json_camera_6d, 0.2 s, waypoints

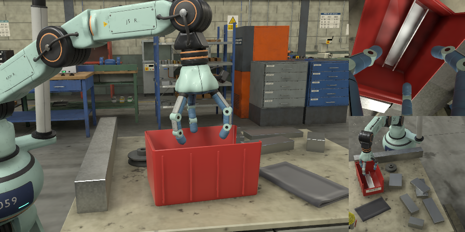R 56 36 677, 8 98 19, 18 17 -97, 88, tips 0 -53 147, 45 26 147, -45 26 147. Camera 325, -1 -97 -22
{"arm": {"position": [0.056, 0.036, 0.677], "rotation": [0.981, -0.114, 0.158, 0.176, 0.171, -0.969], "gripper": 0.088, "thumb": [0.000, -0.053, 0.147], "index": [0.045, 0.026, 0.147], "middle": [-0.045, 0.026, 0.147]}}

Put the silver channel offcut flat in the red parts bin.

{"arm": {"position": [0.042, -0.003, 0.675], "rotation": [0.981, -0.111, 0.159, 0.176, 0.173, -0.969], "gripper": 0.142, "thumb": [0.000, -0.082, 0.147], "index": [0.071, 0.041, 0.146], "middle": [-0.071, 0.041, 0.147]}}
